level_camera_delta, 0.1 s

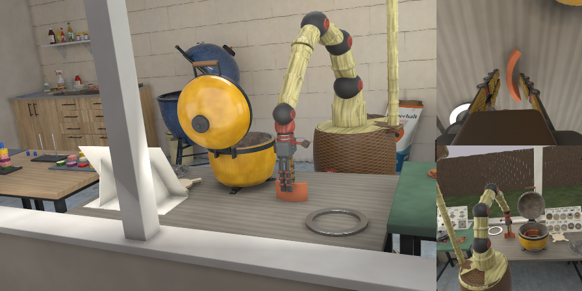R 213 599 1621, 0 100 1, 49 -1 87, 48. Base. Camera 671, -3 25 97, 99 11 0

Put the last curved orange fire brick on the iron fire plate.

R500500500500500500460
